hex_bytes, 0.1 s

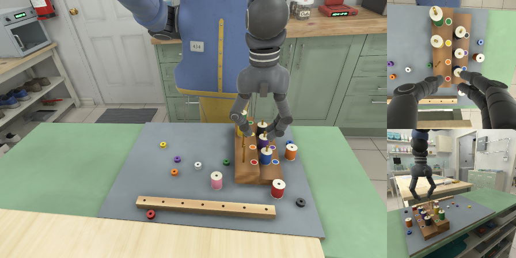R 137 361 448, 3 100 -2, 98 -4 -18, 33, tips 0 -28 177, 15 28 178, -15 27 178. Camera 509, -5 61 79, 100 9 0

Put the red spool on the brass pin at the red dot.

70A87A87180581C817C81800800800800800800800800800
